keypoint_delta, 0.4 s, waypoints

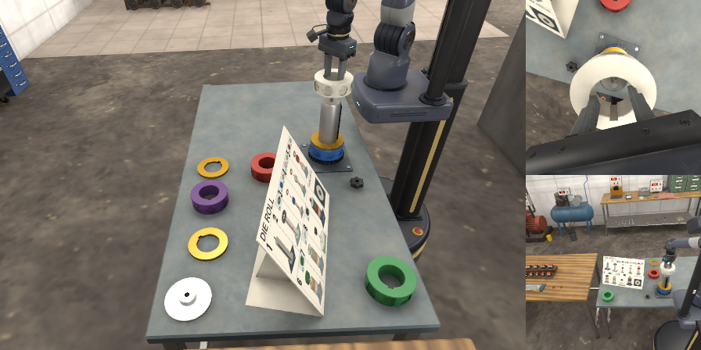R 205 486 1031, 0 100 0, -59 0 81, 45. Base. Camera 815, -2 65 76, 100 4 0

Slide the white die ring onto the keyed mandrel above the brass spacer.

R500533502512500483487500517 B500500500
